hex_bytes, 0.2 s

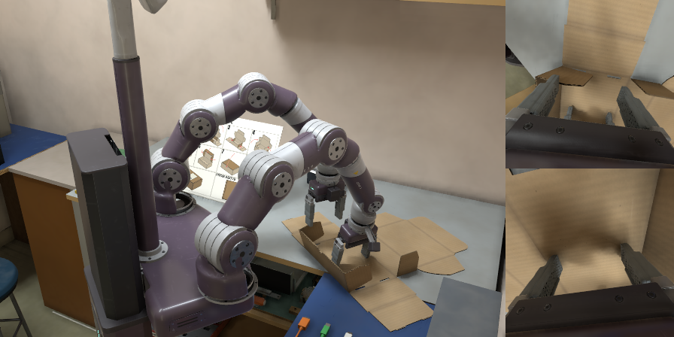R 273 856 1181, -9 98 20, -90 0 -43, 93. L 206 783 1278, -2 100 0, 90 2 43, 92. Camera 874, 0 44 90, 100 1 0

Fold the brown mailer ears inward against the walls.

8008008008008008000137FF87482D800800800054
